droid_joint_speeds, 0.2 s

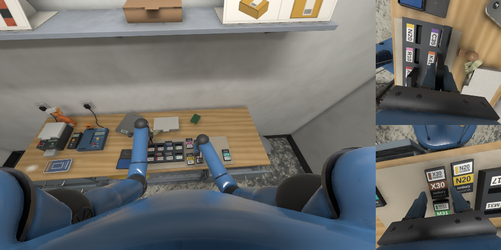R joints -18 -1 88 0 -88 16, 411 -107 62, 0 0 -100, -5 100 0, 58. L joints 3 10 87 -5 -97 -93, 497 256 129, 0 9 -100, 100 1 0, 18. Torso joints 835. Base. Camera 100 -4 947, 54 -3 -84, -6 -100 0

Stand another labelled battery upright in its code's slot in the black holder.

[0.00, 0.00, 0.00, 0.00, 0.00, 0.00, 0.38, -0.07, 0.01, -0.27, -0.11, 0.25, 0.10, 0.85, 0.000, 0.000, 0.000, 0.00]
